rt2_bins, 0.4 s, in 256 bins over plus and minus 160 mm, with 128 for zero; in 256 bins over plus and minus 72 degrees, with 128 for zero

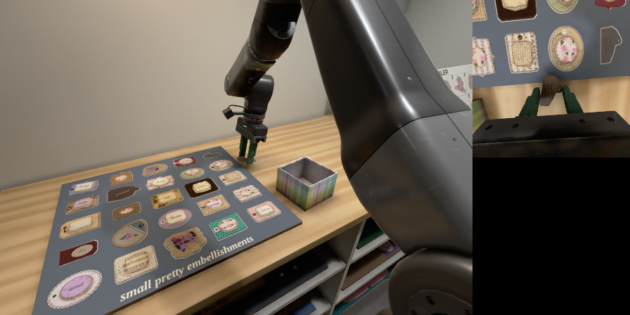R 644 -122 37, 0 19 -98, 100 -1 0, 40. Base. Camera 84 215 403, 77 -41 -49, -48 -88 -1

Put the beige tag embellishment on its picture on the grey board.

0 156 145 133 121 128 135 167 128 128 128
